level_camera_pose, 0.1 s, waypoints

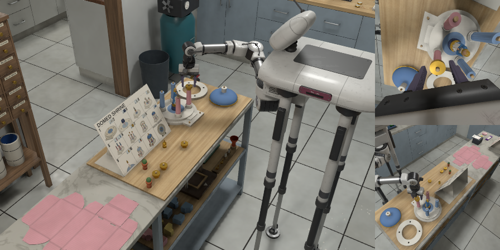R 12 1277 2025, 0 100 0, -100 0 1, 56. Base. Camera 1477, 0 61 79, 100 0 0
R503819756500600500400500501056 B500500500

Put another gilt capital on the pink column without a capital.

R501813735500600500400500501056
